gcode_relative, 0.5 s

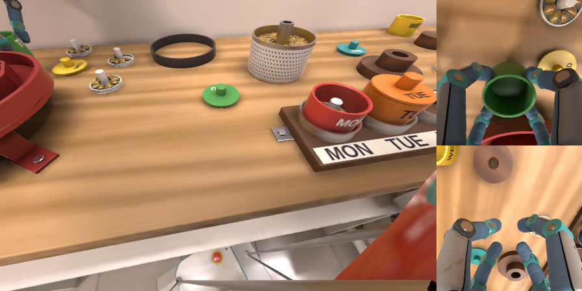R 242 -619 103, 1 1 -100, -65 76 0, 30, tips 0 -22 123, 22 0 123, 0 21 123, -22 0 123. L 562 129 56, 0 0 -100, 46 -89 0, 52, tips 0 32 123, 33 0 123, 0 -33 123, -33 0 123. Base. Head -30 52. Camera 142 -37 148, 54 -31 -79, -50 -87 0

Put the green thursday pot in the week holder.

T1 G91 G1 X0.3 Y0.0 Z-0.1 A0.0 B0.0 C0.0 S29.7
T2 G91 G1 X-50.4 Y-94.7 Z4.0 A0.0 B0.1 C-2.3 S37.5
